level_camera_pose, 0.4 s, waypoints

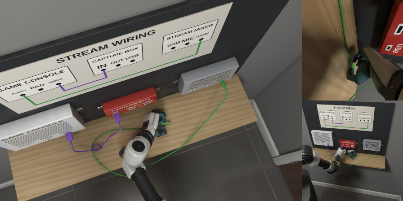R 53 1175 262, 71 68 17, -24 0 97, 11, tips 17 29 107, 17 65 108, 6 44 74, -10 40 66, -22 39 59. Base. Camera 2037, 0 96 29, 100 0 0
R513794315571568517476500597011t500500500i500500500m500500500r500500500l500500500 B500500500

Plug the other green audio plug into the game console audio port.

R513794315571568517476500597001t501505500i501491500l500500499
